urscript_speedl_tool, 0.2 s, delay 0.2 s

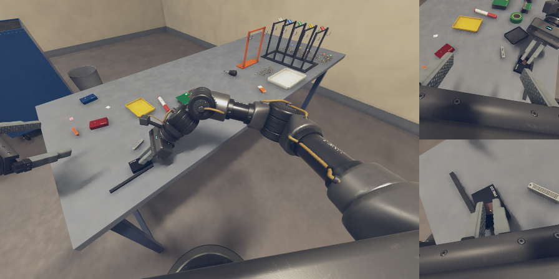R -231 455 312, -73 63 -25, -33 0 95, 13. L -397 292 258, 36 52 77, 80 25 -54, 110. Camera 487, 0 75 66, 100 0 0

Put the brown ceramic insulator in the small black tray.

speedl(in_tool([0.000, 0.000, 0.000, 0.00, 0.00, 0.00]), a=5) # right
rq_move(230) # right
speedl(in_tool([0.000, 0.000, 0.000, 0.00, 0.00, 0.00]), a=5) # left
rq_move(0) # left
